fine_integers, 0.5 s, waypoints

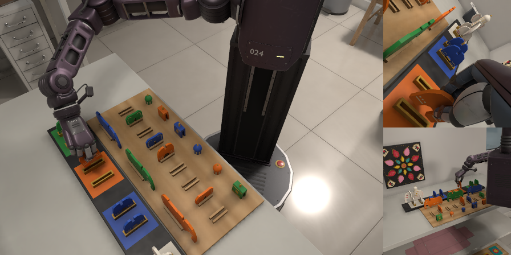R 461 -405 870, 18 -7 -98, 56 83 5, 2, tips 12 32 105, 20 46 105, 5 46 106, -8 35 48, -18 35 43. Base. Camera 791 -7 1536, -59 -19 -79, -29 96 -1
46079,-40529,86994,8616,28147,-156,174,1249,3195,10485,2010,4640,10516,540,4616,10574,-834,3494,4793,-1821,3467,4323,0,0,0

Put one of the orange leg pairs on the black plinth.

46117,-40646,86132,8632,28088,-252,0,1322,4230,10160,1896,4197,10359,493,4058,10302,-834,3596,4692,-1796,3468,4315,3,0,1
